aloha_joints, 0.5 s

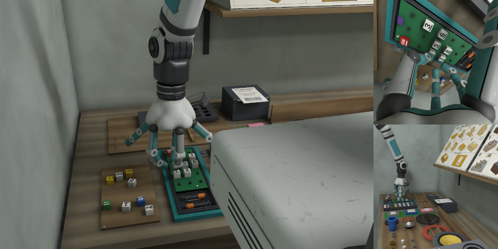R joints -22 41 112 7 30 -137, 489 192 873, -8 4 -100, -89 46 8, 24, tips 0 -22 148, 112 -36 129, 11 16 146, -11 16 146, -113 -37 129. Torso joints 761. Base. Camera -133 320 1289, 86 -23 -46, -25 -97 0
[-0.384, 0.723, 1.948, 0.131, 0.527, -2.395, 0.15, 0.000, -0.022, 0.148, 0.112, -0.036, 0.129, 0.011, 0.016, 0.146, -0.011, 0.016, 0.146, -0.113, -0.037, 0.129, 0.761, 0.000, 0.000, 0.000]

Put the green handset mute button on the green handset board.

[-0.551, 0.691, 1.976, 0.112, 0.476, -1.688, 0.15, 0.000, -0.020, 0.146, 0.113, -0.036, 0.129, 0.011, 0.015, 0.146, -0.011, 0.016, 0.146, -0.114, -0.037, 0.128, 0.762, 0.000, 0.000, 0.000]
